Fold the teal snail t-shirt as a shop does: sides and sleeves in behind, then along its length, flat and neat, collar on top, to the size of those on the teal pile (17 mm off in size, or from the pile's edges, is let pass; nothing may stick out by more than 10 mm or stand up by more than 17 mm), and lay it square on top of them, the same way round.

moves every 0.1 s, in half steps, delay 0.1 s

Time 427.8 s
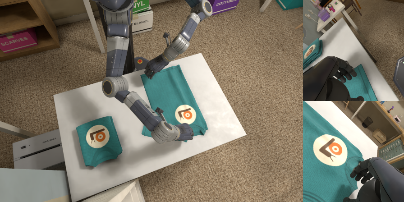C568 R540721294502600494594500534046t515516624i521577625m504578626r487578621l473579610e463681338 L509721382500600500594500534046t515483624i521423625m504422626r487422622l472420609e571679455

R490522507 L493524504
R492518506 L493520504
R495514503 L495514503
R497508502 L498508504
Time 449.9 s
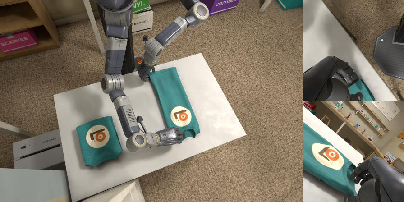C568 R532722292538592507588462528032t515523624i521571625m504571625r487571621l472573609e458689346 L503722382543589516585454527031t515476625i521430626m504430625r487429622l472427609e559664431

R497478502497500507500i500503500m500503500 L499478503496500508500t501504500i500497500m500497500r500496500l500497500
R498478501497500507500t500496500i500504500m500504500r500504500l501504500 L499478503497500507500i500497500m500497500l500497500
R499480503497500507500t500497500 L497482502497500507500t500504500i500496500m500497500r500496500l500497500
R499484503l500502500 L497486502499500506500
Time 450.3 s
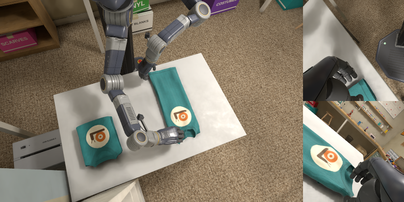C568 R531718292533594505590467529040t515519624i521575625m504575625r487575621l472577609e457688345 L503718382538591514587460528039t515480625i521426626m504426625r487425622l472424609e561664433

L499492503
Lm500499500l500499500
R499498503
hold
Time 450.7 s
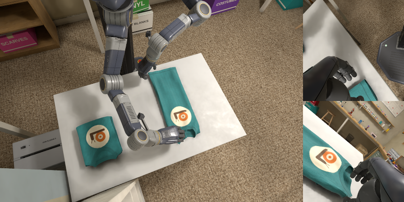C568 R531716292531595504591469529044t515518624i521576625m504576625r487577621l472579609e457687344 L502716381536592513588462528044t515483625i521423626m504424625r487423622l472421609e562664433

R499496503 L499498503
R499488503e501488497 L499490503e502486499
R499474503e501474497 L499476503e502472499
R498460504e501462497 L499464503e500462500
R498450504e502456496 L498452504e499456498
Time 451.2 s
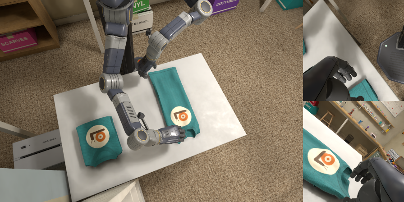C568 R531712292531595504591469529044t515518624i521576625m504576625r487577621l472579609e457685344 L502712381536592513588462528044t515483625i521423626m504424625r487423622l472421609e562661433

R499446503e501454494 L499446503e501454497
R499454503e501456494 L499454503e499458498
R499458503e502458496 L499458503e500460500
R499460503e503458498 L499460503e500460500
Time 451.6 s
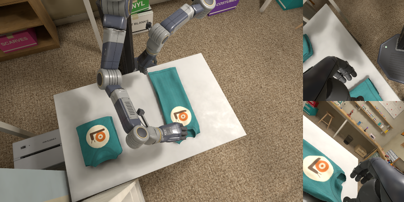C568 R531701292531595504590469529044t515518624i521576625m504576625r487577621l472579609e457675344 L502701382536592513588462528044t515483625i521423626m504424625r487423622l472421609e562651433

R499456503e503456498 L499458503e500458500
R499456503e503456498 L499458503e500458500
R499458503e502456496 L499460503e500460500
R499466503e502458499 L499466503e498462501
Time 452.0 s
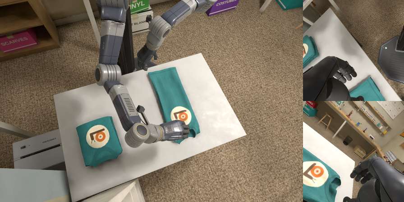C568 R531692291531595504590469529044t515518624i521576625m504576625r487577621l472579609e457666344 L502692381536592513588462528044t515483625i521423626m504424625r487423622l472421609e562642433

R499478503e503468501 L499480503e498472501
hold
hold
hold
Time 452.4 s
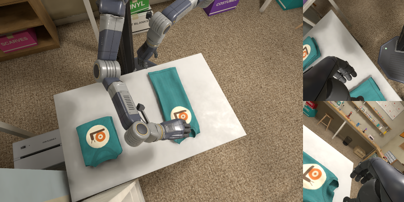C568 R531689292531595504590469529044t515518624i521576625m504576625r487577621l472579609e457660344 L502689382536592513588462528044t515483625i521423626m504424625r487423622l472421609e562636433

hold
R498496504
R496496505 L501496504498500501500
R496496508501504502500 L507496503497496502500
R494498509501508502500 L514498503495492503500
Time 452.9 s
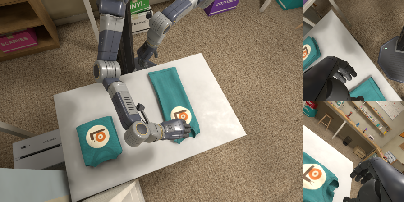C568 R531688292531595504590469529044t515518624i521576625m504576625r487577621l472579609e457660345 L502688382536593513588462529044t515483625i521423626m504424625r487423622l472421609e563636433

R491498511501510502500 L519500504495492503500
R489498512503512501500t500499500 L522500505494490506500
R488498515504514502500 L524498503494488506500
R487498516504516502500i500501500m500501500l500501500 L527498501493486504500t500501500m500499500l500499500
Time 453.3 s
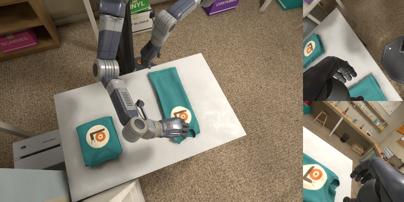C568 R529689293530595504593470522044t515517624i521576625m504576625r487577621l472579609e455663348 L506689382532594512587466536044t515483625i521423626m504424625r487423622l472421609e567638438

R488498518504516502500 L529500500492484506500
R488498518504518502500r500501500 L532500501491484508500r500499500
R486500519504520502500 L534500501491484508500
R486500522506520501500t500499500 L535500498491482508500i500499500
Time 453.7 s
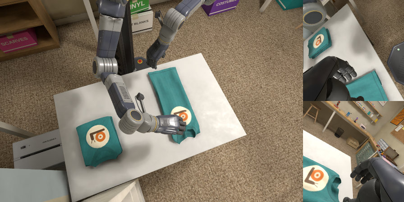C568 R527689296529596503595471508045t515517624i521577625m504577625r487577621l472580609e452667354 L513689381526596509584473548045t515484625i521423626m504423625r487423622l472420609e571641445

R486500522507520503500 L537500497491480508500
R486502522505522504500i500501500m500501500l500501500 L537500497491480508500l500499500e518510538
R487502523504522502500 L537502495491478508500
R486502526507522503500r500501500 L538504492492478510500t500501500m500499500r500499500
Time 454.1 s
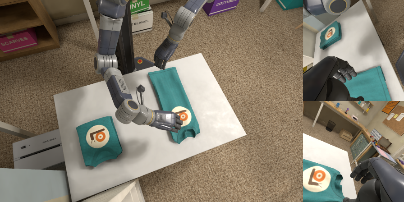C568 R523689300527596502596473491046t515516624i521577625m504577625r487578621l472580609e451672363 L521689380518598506577482561046t515484625i521423626m504423625r487422622l472420609e576645454

R486502526507524503500 L536502493494478509500
R488502525507524503500t500499500 L537502490493478507500i500499500
R489502527507524503500 L534504487494476509500
R489504527507524503500 L532504486495476511500
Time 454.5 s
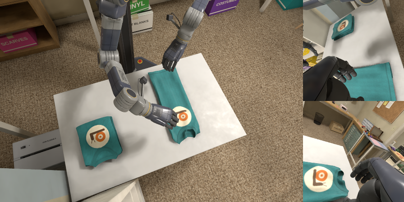C568 R520690306526597502593476472047t515516624i521578625m504578625r487579621l472580609e453677373 L529690378511599503566491575047t515484625i521422626m504422626r487421622l472420609e577648462

R489504527507524503500 L531504485496476508500
R490504528507522503500i500501500m500501500r500501500l500501500 L529506483496476508500t500501500m500499500r500499500l500499500
R493506529506522501500 L527506482497476509500
R493508529506524501500t500499500 L528506481497476509500i500499500e499506506
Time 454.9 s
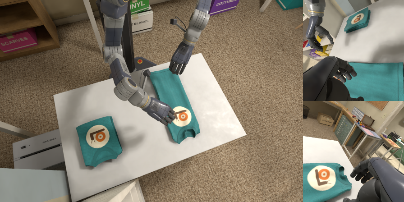C568 R518691311524597502587479455048t515515624i521578625m504578626r487579621l472581609e457681384 L536691374503600501551498586048t515484625i521422626m504422626r487421622l472419609e576652466

R493508529507524503500 L527508480497476509500
R495508529507522503500i500501500 L526508478498476508500l500499500
R497510528507520503500 L525510476498476508500
R496510527507520503500m500501500r500501500l501501500 L525512476498478508500t500501500m500499500
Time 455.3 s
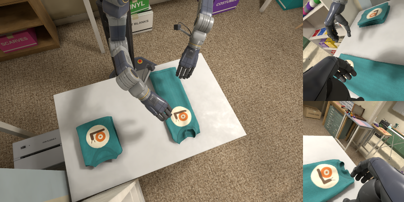C568 R517693317524597503577483439049t514515624i521579625m504579626r487579621l472581609e463683395 L542693368495600499534503594049t515485625i521421626m504421626r487420622l472419609e575654467

R497510528504522502500 L524512475498478508500
R497512528504520502500t501499500l500501500 L524512475497478507500i500499500r500499500
R499512527506518501500 L522512476497478507500
R500512526506518501500i500501500 L520512475498478508500l500499500
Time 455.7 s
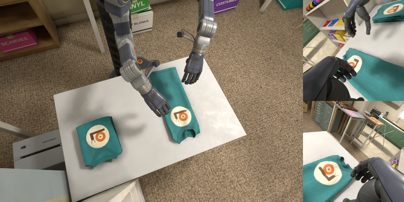C568 R516696323522597503566487426050t515514624i521579625m504580626r487580621l473582609e469682407 L548696362489599497517505598050t515486625i521421626m504420626r487420622l472418610e573655465

R499512524506518501500t500499500e514492539 L517512475500480507500
R501512523506516501500m500501500r500501500l500501500 L517512475499482506500t500501500
R501512523504514502500 L515512476498482504500
R500510522504514502500 L513512477501484504500i500499500m500499500r500499500
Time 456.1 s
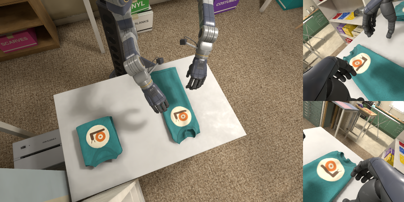C568 R516699328522597504556491417052t515513624i521580625m504580626r487580621l472583609e473680416 L552699356484599494501506600051t515486625i521420626m504420626r487420622l472417610e571656462

R502510521503512501500 L512510478501486504500
R502510518503510501500t500499500i500501500 L510508479499486503500e497492485
R501508516503510501500 L508508483499488503500
R503506515503510501500r500501500 L507508486499490503500t501501500l501499500
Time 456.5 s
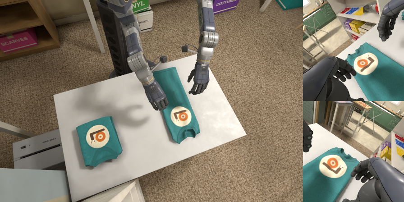C568 R517702332522598505547494412052t515513624i521580625m504581626r487581621l472583609e476678424 L555702350482598492489506599052t514487625i521419626m504419626r487419622l472417610e570655458

R502506513503508501500 L504506488499490503500
R499504510 L503504491499492503500
R499500506500502500500
R499500503
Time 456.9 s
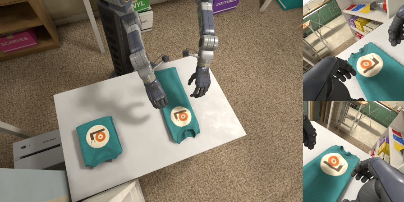C568 R517703334522597505542495409053t515513624i521581625m504581626r487582621l472583609e478676427 L556704347480598491482505598053t515487625i521419626m504419626r487419622l473416609e569655456

hold
hold
R499498503 L499498503
R502498503 L501498504 B500500499
R503498505 L504498507 B500499498
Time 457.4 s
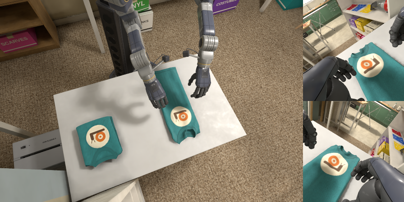C568 R517703335522598505542495409053t515513624i521581625m504581626r487582621l472583609e478676428 L556704347480597491482506598053t515487625i521419626m504419626r487419622l473416609e569655456

R506500506500498500500 L506498508500498500500 B500498496
R509500506 L508498509 B499498495
R512500507500498500500 L510500512500498500500 B499498494
R515498512500496500500 L513500516500496500500 B499497493
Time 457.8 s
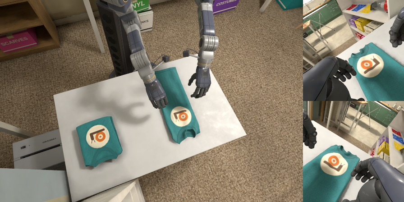C568 R517704334521598505541496409053t515513624i521581625m504581626r487582621l472583609e477676428 L556704347480597491482506598053t515487625i521419626m504419626r487419622l473416609e569655456

R518498512 L515498516 B499497491
R520498513499496498500 L519498518500496500500 B499497490
R523498513499496498500 L520500520500496500500 B499496489
R524498515500494500500e502498503 L524500522500496500500 B499495488
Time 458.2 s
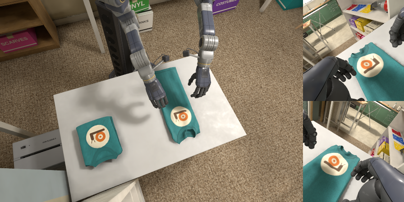C568 R517703335522597505542495409053t515513624i521581625m504581626r487582621l472583609e474675427 L556704347479597491482506598053t515487625i521419626m504419626r487419622l473416609e569656456

R525500517500494500500 L525498524502494499500 B499495487
R528500517500494500500 L527498526502494499500 B499495486
R532500520500494500500 L528498527500494500500 B499495485
R534498518500494500500 L530498528500494500500e512504528 B498494484
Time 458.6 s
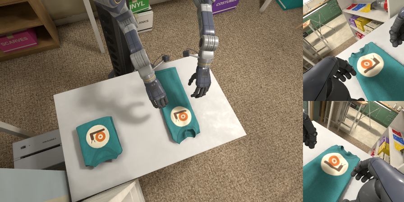C568 R517704335522598505542495409053t515513624i521581625m504581626r487582621l472583609e472675427 L556704347480598491482505598053t515487625i521419626m504419626r487419622l473416609e569658456

R538498521500494500500 L532500530500494500500e512504528 B498494483
R536498522500492500500 L533498531500494500500e507508532 B498493482
R539498522499492498500 L536500533500492500500e505508533 B498493481
R542500523499492498500 L539500534500492500500 B498493481
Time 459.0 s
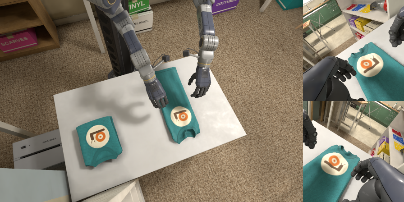C568 R517703335521598505542495409053t515513624i521581625m504581626r487582621l472583609e467675425 L556703347480597491482505598053t515487625i521419626m504419626r487419622l473416609e569660456

R543500525500492500500 L538498535500492500500 B498493480
R544498526500492500500 L539498537500492500500 B498492479
R544498526500492500500e503500498 L541500537500492500500 B498492478
R545500525502492499500e506500498 L541500537500492500500 B498492478
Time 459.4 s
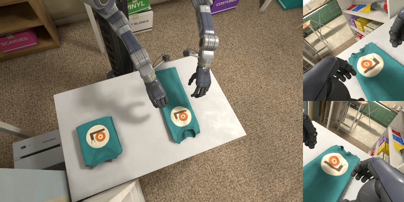C568 R517703335521598505542495409053t515513624i521581625m504581626r487582621l472583609e462675424 L556704347479597491482506598053t515487625i521419626m504419626r487419622l473416609e567662456

R545500525500492500500 L543498539502492499500 B498492477
R549500527499490498500 L544498541502490499500 B498491477
R549498527499490498500 L544500541500490500500e502506539 B497491477
R548498528500490500500 L544500541500490500500 B497491476
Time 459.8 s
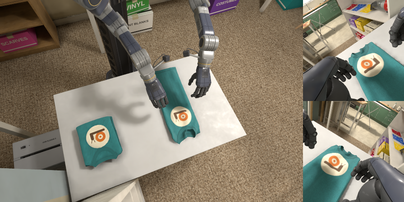C568 R518704335522598505542495409053t515513624i521581625m504581626r487582621l472583609e458675422 L557704347480598491482505598053t515487625i521419626m504419626r487419622l473416609e564665455

R548500528502490499500 L545498542500490500500 B498492476
R550500529500490500500 L546498541500492500500 B498492476
R552500528500492500500 L548500540500492500500 B497491476
R550498529499490498500 L546500541500490500500 B497491476
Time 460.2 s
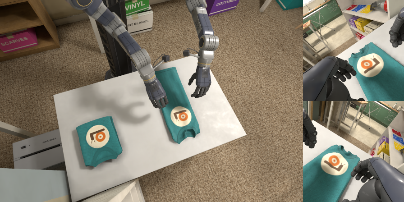C568 R517704335521598505542496409053t515513624i521581625m504581626r487582621l472583609e456674420 L557704347479597491482506598053t515487625i521419626m504419626r487419622l473416609e561667455

R548498528499490498500 L542498542502490499500e497504535 B498491476
R549498527500490500500 L542498542502490499500e499502534 B498491476
R551500526502490499500 L545498540500492500500 B498491476
R548500526500492500500 L545500540500492500500 B498492476
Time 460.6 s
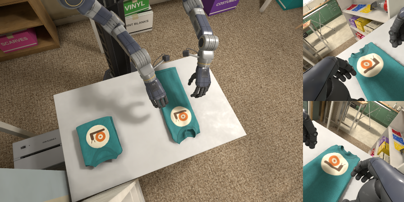C568 R517704335521598505542496409053t515513624i521581625m504581626r487582621l472583609e454672420 L556704347480597491482506598053t515487625i521419626m504419626r487419622l473416609e557668455

R547498527499492498500 L545500540500490500500 B497492477
R547498527499490498500 L543498539500490500500 B497492478
R545498528500490500500 L540498538502492499500 B498491478
R544498526500492500500 L539498537502492499500e499500527 B498492478
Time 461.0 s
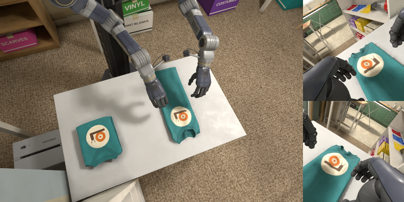C568 R517704335521598505542495409053t515513624i521581625m504581626r487582621l472583609e453670421 L556704348480597491482506598053t515487625i521419626m504419626r487419622l473416609e551670454

R543500522500492500500 L539500534500492500500e497500528 B498492478
R542500523500492500500 L540498536500492500500 B498493479
R540498524499492498500 L538498535500492500500 B498493480
R539498522499492498500 L535498532500492500500 B498493481
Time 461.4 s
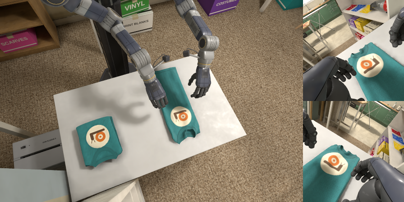C568 R517704335521598505541495409053t515513624i521581625m504581626r487582621l472583609e452667420 L556704347480597491482506598053t515487625i521419626m504419626r487419622l473416609e547670452

R538498521500494500500 L533498531500492500500 B498493482
R534498518502494499500 L532498530502494499500 B498493483
R532498520502492499500e508496497 L530498528502494499500 B498494483
R531498518499494498500 L529498526500494500500 B499494484
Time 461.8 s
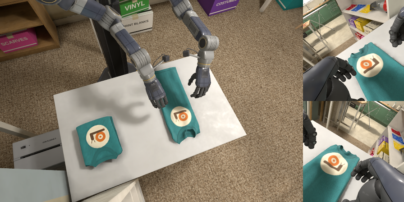C568 R517703335521598505541496409053t515513624i521581625m504581626r487582621l472583609e451665420 L556704347480598491482505598053t515487625i521419626m504419626r487419622l473416609e543671451

R530500516499494498500 L525500524500494500500e499498517 B499495486
R528498517500494500500 L524500522 B499495487
R524498515500496500500 L523498521500496500500 B499496487
R520498513500496500500 L520498520500494500500 B499496488
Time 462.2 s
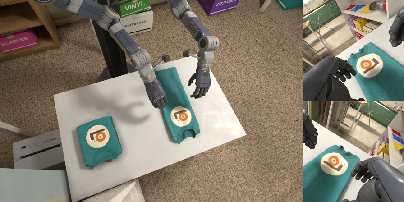C568 R517703335521598505541495409053t515513624i521581625m504581626r487582621l472583609e450664420 L556704347480597491483505598053t515487625i521419626m504419626r487419622l473416609e540671449

R519498511500496500500 L517498518 B499496490
R517500511 L515498516500496500500 B499496491
R513500508500498500500 L514498514 B499497492
R511498509500496500500 L509498511499498498500 B499498494
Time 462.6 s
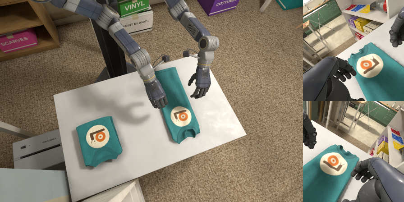C568 R517704334521598505540496409053t515513624i521581625m504581626r487582621l472583609e449662419 L556704347479597491482505598053t515487625i521419626m504419626r487419622l473416610e538671448

R510498508 L508498509 B499498495
R506498506499498498500 L506498508500498500500 B500499496
R502498503 L502498506 B500499497
L499500503
